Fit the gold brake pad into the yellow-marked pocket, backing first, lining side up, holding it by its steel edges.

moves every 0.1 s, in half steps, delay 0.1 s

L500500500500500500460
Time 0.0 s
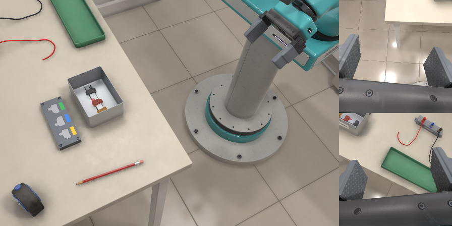C557 R484654469435545440425455548094 L565651391435561455458520588094

L480500500500508500460
L447502499497520500460
L415506498496532499460
L394510500495542496467
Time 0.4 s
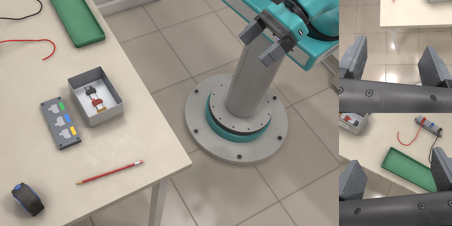C557 R484654469435545440425455548094 L554652391430561463470522593067

L385516506495546494500
L384524510493548490500
L387530513492550487500
L388538515489552485500
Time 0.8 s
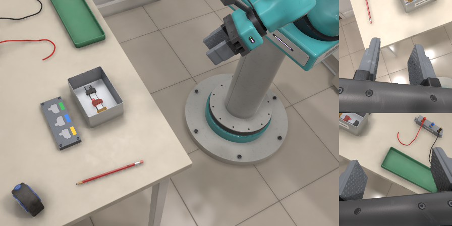C557 R484654469435546440425455548094 L529657393425565487506527596043

L401542515487546483500
L412546513488542482500
L420546512487540481500
L424552509484538478500
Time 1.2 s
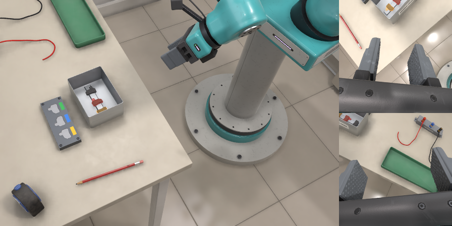C557 R484654469435546440425455548094 L510667396434575504541532585043

L427558506480538476500
L426564503476536475500
L422570498470536473500
L421574493465536473500
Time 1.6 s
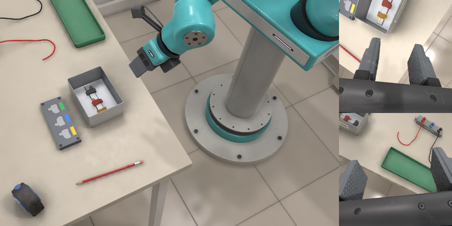C557 R484654469435545440425455548094 L493681397451587506569534564043

L425574488463534473500
L432566488465528477500
L439556488467524481500
L458538490475516487500
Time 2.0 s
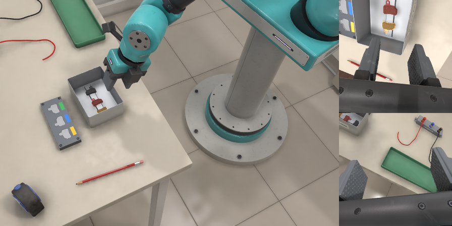C557 R484654469435546440425455548094 L478695395468594491587533537043

L482516494488506496500
L496502499496502499500
hold
hold
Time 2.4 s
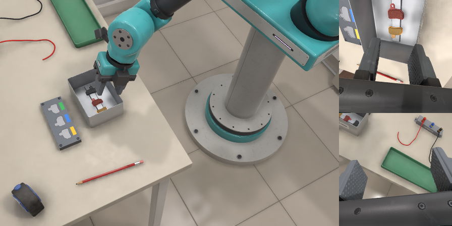C557 R484654469435546440425455548094 L476697394470594487589533532043

L493506485501488486500
L487512473501476468500
L485520477502470457500
L488524482502470457500
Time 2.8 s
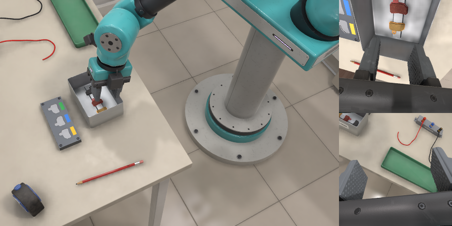C557 R484654469435545440425455548094 L474700390490598484588516545043

L491540489500478466500
L496550492501486478500
L498552496
L498544499500498497500
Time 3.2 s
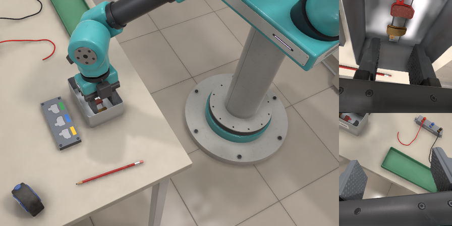C557 R484654469435546440425455548094 L473709388510598485583500556043

L500524500
L500508500
hold
hold
L500510500500498500494
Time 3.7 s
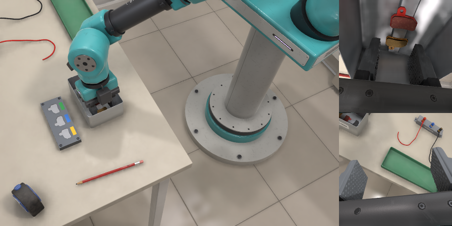C557 R484654469435545440425455548094 L473713388510598484583500556043

L500520500
L498516499
L498504499
hold
